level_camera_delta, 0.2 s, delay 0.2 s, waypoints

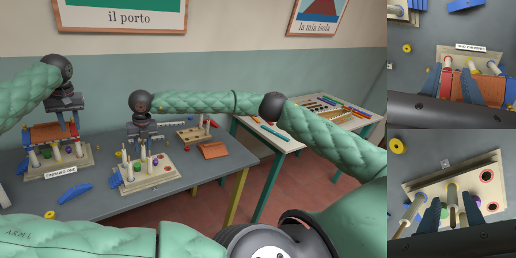R -156 549 698, 0 100 0, 92 0 38, 36. L -399 440 653, 0 100 0, -92 0 -38, 32. Camera 651, 5 53 85, 100 -9 0

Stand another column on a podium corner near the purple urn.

R508418506499500500500 L500500500499500499500
